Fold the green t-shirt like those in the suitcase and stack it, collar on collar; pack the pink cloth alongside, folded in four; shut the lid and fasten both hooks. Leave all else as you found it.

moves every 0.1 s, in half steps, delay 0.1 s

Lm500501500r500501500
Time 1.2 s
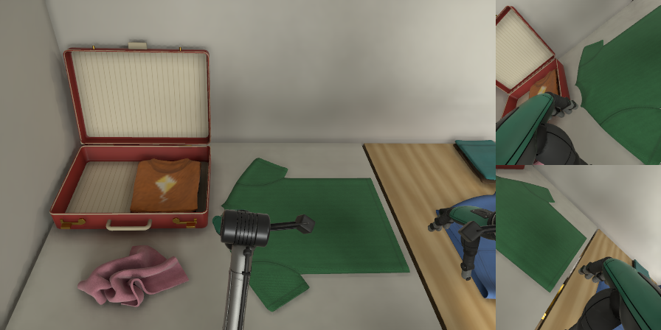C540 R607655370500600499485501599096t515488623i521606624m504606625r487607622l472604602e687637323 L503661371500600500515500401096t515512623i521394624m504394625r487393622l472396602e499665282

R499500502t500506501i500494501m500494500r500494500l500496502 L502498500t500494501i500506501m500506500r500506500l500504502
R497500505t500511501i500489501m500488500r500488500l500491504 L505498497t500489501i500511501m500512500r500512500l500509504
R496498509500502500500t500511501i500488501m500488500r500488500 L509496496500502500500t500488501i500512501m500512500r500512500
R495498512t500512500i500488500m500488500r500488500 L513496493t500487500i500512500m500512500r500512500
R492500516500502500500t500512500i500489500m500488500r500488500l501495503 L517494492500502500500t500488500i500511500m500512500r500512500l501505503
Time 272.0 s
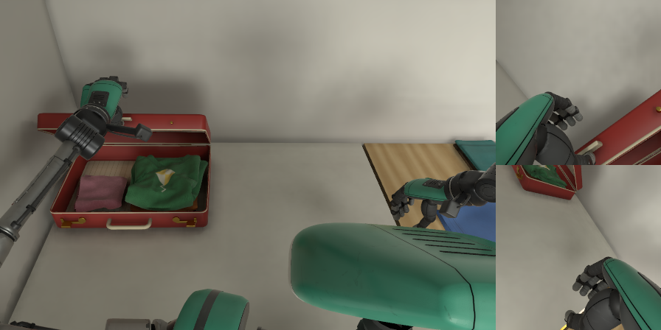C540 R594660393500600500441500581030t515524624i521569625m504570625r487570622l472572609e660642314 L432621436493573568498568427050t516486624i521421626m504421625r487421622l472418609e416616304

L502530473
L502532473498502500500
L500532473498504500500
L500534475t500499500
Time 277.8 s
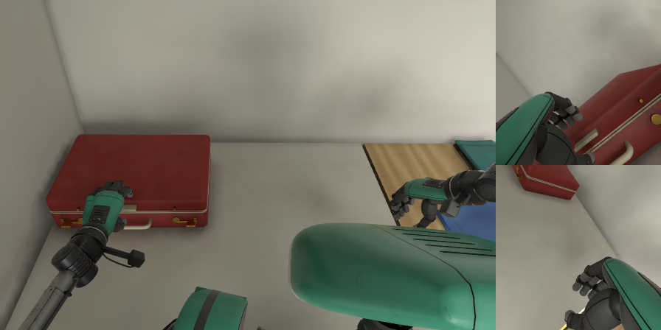C540 R594660393500600500441500581030t515524624i521569625m504570625r487570622l472572609e660642314 L434668405501573568490568427050t515485624i521420626m504420625r487421622l472418609e422639271

R499448496e484476502 L499450496e489462498
R500448498e484472502 L500448498e487458499
R500456500e485470497 L500454500500500500500e488462501
R500458502e486464495 L500456500e488464501
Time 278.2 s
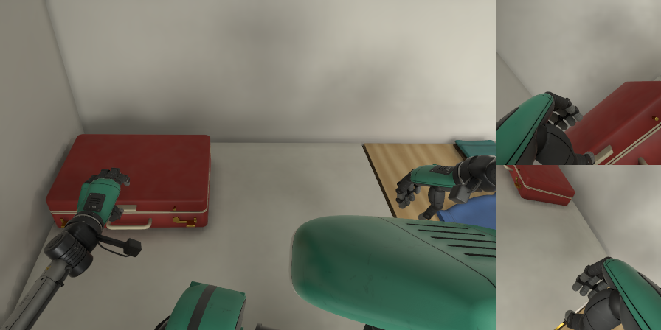C540 R594649392500600501441499581030t515524624i521569625m504570625r487570622l472572609e657638314 L434657404501572569490569428050t515485624i521420626m504420625r487421622l472418609e420632271

R500458500e486462495 L500458500e490464500
R500460500e488464495 L500460500e490464500
R500462500e488468495 L500462500e490466502
R500464502e488468495 L500464500e492466500
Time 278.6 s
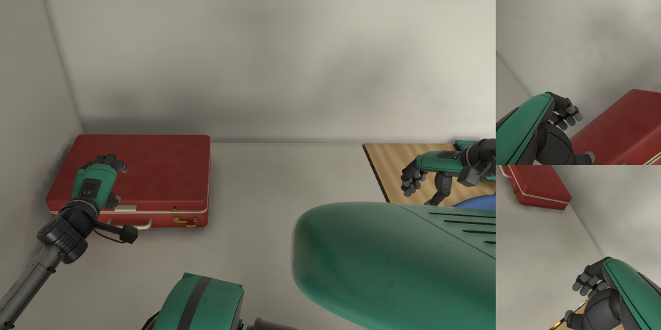C540 R594640392500600501441499581030t515524624i521569625m504570625r487570622l472572609e654630313 L434648404501572569490569428050t515485624i521420626m504420625r487421622l472418609e417624271

R500464502e486468495 L500462500e492464502
R500462500e486468495 L500460500e490460502
R500462500e485468497 L500460500e491460504
R500472502e485474496 L500470502498500500500e493466504
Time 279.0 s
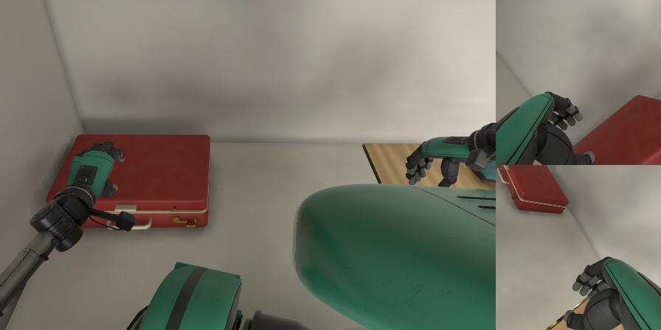C540 R594632392500600501441499581030t515524624i521569625m504570625r487570622l472572609e651623312 L434640405501572569490569428050t515485624i521420626m504420625r487421622l472418609e415616271

R500484502498500500500e487486497 L500484502e495476503
R500496502e492498500 Le497488503
Re496506501
hold
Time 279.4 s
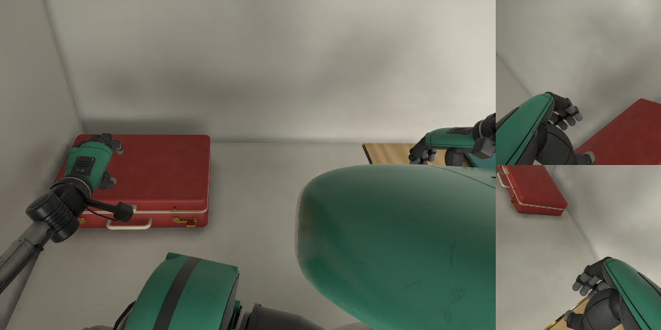C540 R594628392500600500441500581030t515524624i521569625m504570625r487570622l472572609e648619312 L434636405501573569490568428050t515485624i521420626m504420625r487421622l472418609e414611272

L500498500
hold
L502498500t500505500i500496500m500496500r500495500l500496500
L508500500498496499500t500510500i500490500m500490500r500490500l500491499
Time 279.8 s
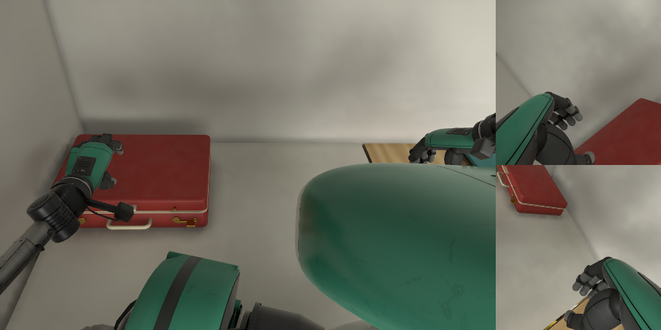C540 R594628393500600500441500581030t515524624i521569625m504570625r487570622l472572609e648620312 L434636405501573569490568428050t515485624i521420626m504420625r487421622l472418609e414611272

L516504500498494499500t500515500i500485500m500485500r500485500l500487498
L525506500500492498500t500517500i500483500m500483500r500485500l500486496
L531510501499488496500t500518499i500484499m500483500r500482500l500487494
L539514501499486494500m500488500l500491495
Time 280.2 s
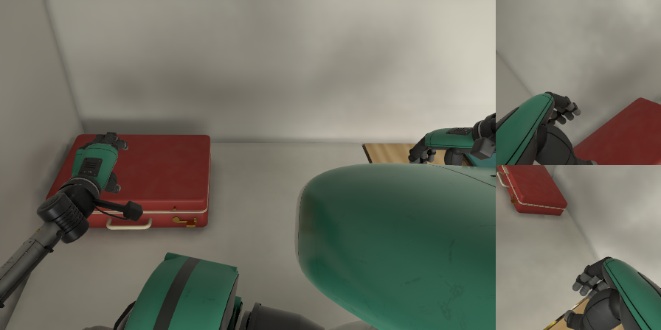C540 R594628393500600500441500581030t515524624i521569625m504570625r487570622l472572609e648620312 L437637405499573568494568427080t515500625i521405626m504406625r487406622l472404607e415614272

L543518500499488494500i500495499e508546517
L544520502499490496500e507540519
L544522502499492496500e506532523
L544522502500494498500
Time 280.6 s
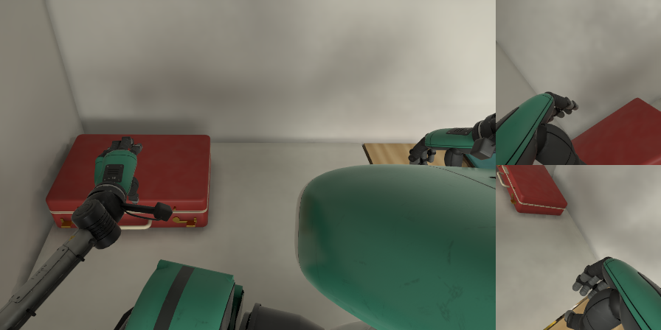C540 R594628393500600500441500581030t515524624i521569625m504570625r487570622l472572609e648620312 L445641405495574567503567426096t515512623i521395624m504394625r487393622l473399604e416624276

L539526501500496498500e498508525
L538526503e492494527
L537530501504502499500e491490523
L533532502508506500500e494494518
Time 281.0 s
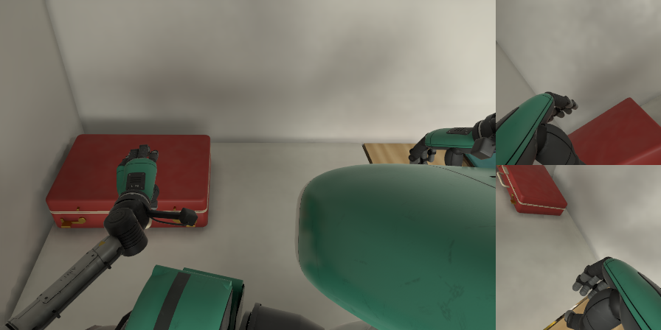C540 R594628393500600500441500581030t515524624i521569625m504570625r487570622l472572609e648620312 L454646406494574567507567426096t515512623i521394624m504394625r487393622l473399604e416626281

L532538503511510502500e490480525
L530538503515512503500e478446544
L527542502516512500500e475426566
L527542502516514500500e482428578
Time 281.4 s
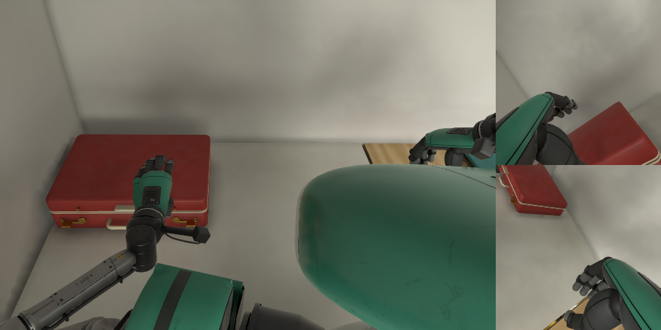C540 R594628393500600500441500581030t515524624i521569625m504570625r487570622l472572609e648620312 L461654406498568573501573432096t515512623i521394624m504394625r487393622l473399604e413620288

L528540504516514500500e493446584
L527542502514512499500e503460590
L523542501512510497500e511470588
L520542499512510499500e518484582
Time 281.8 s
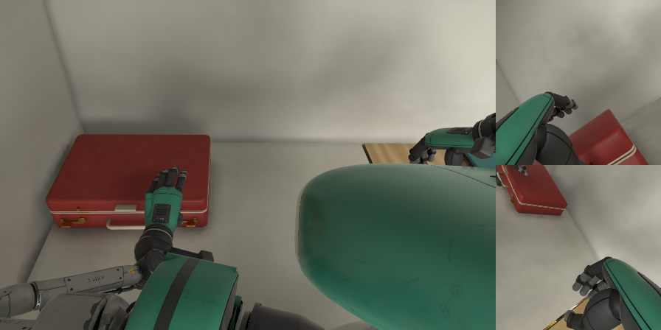C540 R594628393500600500441500581030t515524624i521569625m504570625r487570622l472572609e648620312 L467663407505559580495580441096t515512623i521394624m504394625r487393622l473399604e411608305

L516538500512510499500e522494573
L514536499510508498500e520502559
L510528500506506499500e519508543
L506520501504504501500e512508526
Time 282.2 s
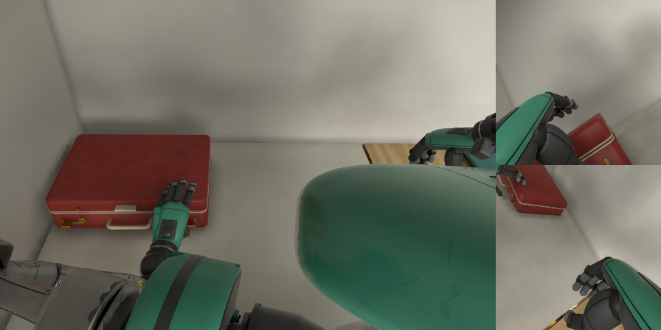C540 R594628393500600500441500581030t515524624i521569625m504570625r487570622l472572609e648620312 L471671407513552584493585448096t515512623i521394624m504394625r487393622l473398604e415606321

L504512499504504501500
L501506498502502500500
hold
hold
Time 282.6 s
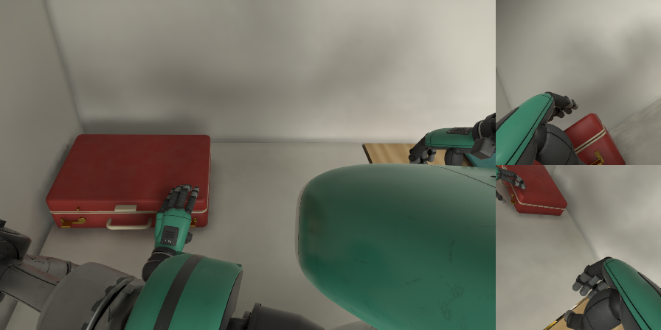C540 R594628393500600500441500581030t515524624i521569625m504570625r487570622l472572609e648620312 L473675406515550585491587451096t515512623i521394624m504394625r487393622l473398604e417608325

hold
L500500500
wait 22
L499504504
L498508509
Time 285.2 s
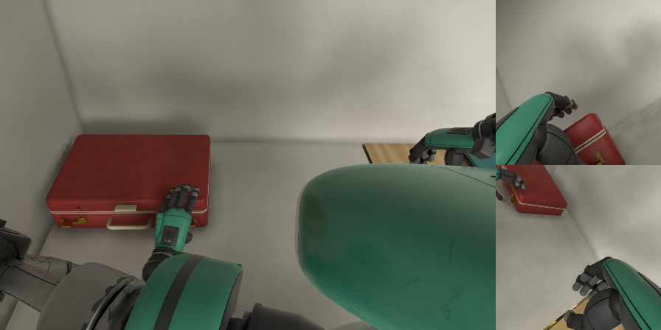C540 R594628393500600500441500581030t515524624i521569625m504570625r487570622l472572609e648620312 L473675407515550585491587451096t515512623i521394624m504394625r487393622l473397603e417608325

L499512515
L498512517e507508513
L498510519e506512509
L496506519e503508505
